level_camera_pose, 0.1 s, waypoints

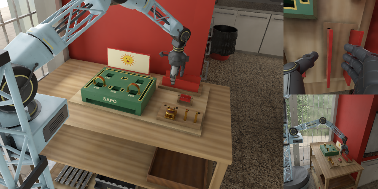R 227 675 1206, 4 99 11, 33 -12 94, 69, tips 0 -48 176, 30 44 178, 0 45 178, -30 44 178. Camera 777, 2 56 83, 100 -4 0
R557669552504599511533488594069t500500500i500500500m500500500r500500500

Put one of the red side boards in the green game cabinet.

R557671551504599511532488594055t500509500i500492500m500491500r500492500
